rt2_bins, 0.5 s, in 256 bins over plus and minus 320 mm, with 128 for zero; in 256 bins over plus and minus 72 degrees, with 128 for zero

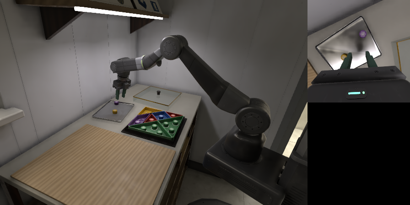R 804 122 91, 19 3 -98, 11 -99 -1, 42. Base. Camera -76 727 548, 63 -66 -42, -71 -71 6

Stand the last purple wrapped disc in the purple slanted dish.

0 152 123 115 127 124 132 158 128 128 128
